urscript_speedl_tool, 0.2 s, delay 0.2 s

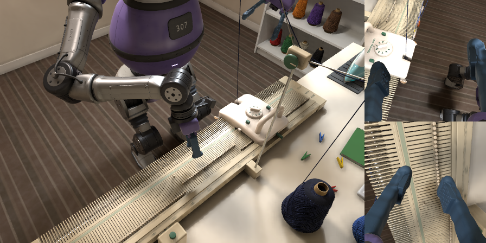R 37 643 464, 23 96 -17, 28 -24 -93, 36. L 252 457 809, -59 57 -57, -81 -37 46, 100. Camera 1495, 0 75 66, 100 0 0

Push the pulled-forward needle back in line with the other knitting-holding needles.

speedl(in_tool([-0.140, 0.036, 0.028, -0.14, -0.09, -0.64]), a=5) # right
rq_move(139) # right
speedl(in_tool([0.000, 0.000, 0.000, 0.00, 0.00, 0.00]), a=5) # left
rq_move(0) # left
